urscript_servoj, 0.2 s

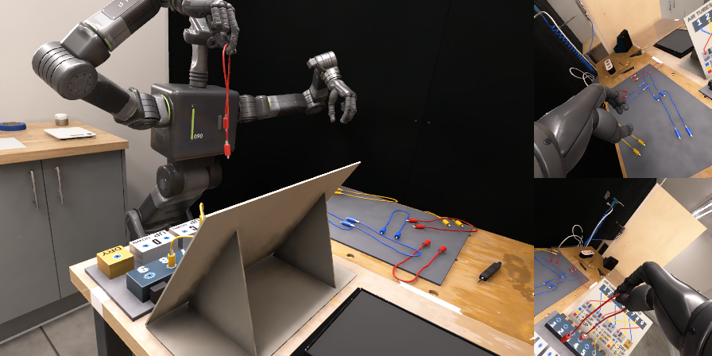R joints 125 52 -56 110 87 -89 42, 410 -172 1335, 42 16 -89, 83 34 45, 0, tips 16 42 125, 24 47 125, 7 47 125, -10 43 56, -22 42 51. L joints 112 72 -70 116 87 -85 48, 441 291 1156, 9 -17 -98, -100 0 -9, 27, tips 15 -26 124, 23 -68 125, 6 -68 126, -10 -40 66, -21 -39 59. Torso joints 257. Base. Camera 1051 -682 1292, -65 69 -32, 70 71 8
servoj([2.1736, 0.8989, -0.9779, 1.9200, 1.5104, -1.5484, 0.7287]) # right
rq_move(255) # right
set_thumb([0.016, 0.042, 0.125]) # right
set_index([0.024, 0.047, 0.125]) # right
set_middle([0.007, 0.047, 0.125]) # right
set_ring([-0.010, 0.043, 0.056]) # right
set_little([-0.022, 0.042, 0.051]) # right
servoj([1.9519, 1.2522, -1.2177, 2.0171, 1.5270, -1.4799, 0.8420]) # left
rq_move(182) # left
set_thumb([0.015, -0.026, 0.124]) # left
set_index([0.023, -0.068, 0.125]) # left
set_middle([0.006, -0.068, 0.126]) # left
set_ring([-0.010, -0.040, 0.066]) # left
set_little([-0.021, -0.039, 0.059]) # left
set_torso([0.257])
set_base([0.000, 0.000, 0.0000])

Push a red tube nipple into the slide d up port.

set_thumb([0.016, 0.055, 0.120]) # right
set_index([0.022, 0.041, 0.122]) # right
set_middle([0.006, 0.041, 0.122]) # right
set_little([-0.021, 0.041, 0.051]) # right
set_ring([-0.010, -0.040, 0.065]) # left
set_base([0.000, 0.000, 0.0106])
